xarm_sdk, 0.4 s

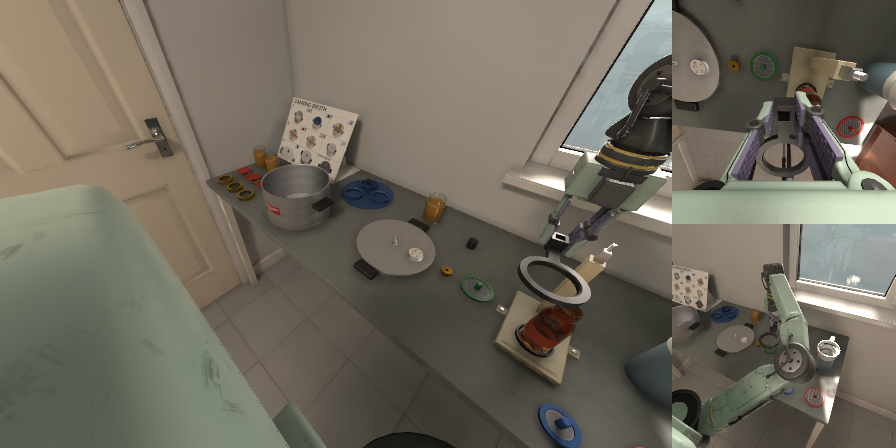R 729 -19 245, 0 0 -100, 13 -99 0, 25. Base. Camera 217 59 547, 55 53 -65, 69 -72 0
arm.set_servo_cartesian([728.8, -18.6, 245.3, -179.8, 0.2, 7.6])
arm.set_gripper_position(175)
base.move(0.0, 0.0, 0.0)

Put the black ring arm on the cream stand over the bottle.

arm.set_servo_cartesian([772.4, -80.5, 287.2, -179.8, -0.1, 1.0])
arm.set_gripper_position(66)
base.move(0.2, -0.1, 0.0)
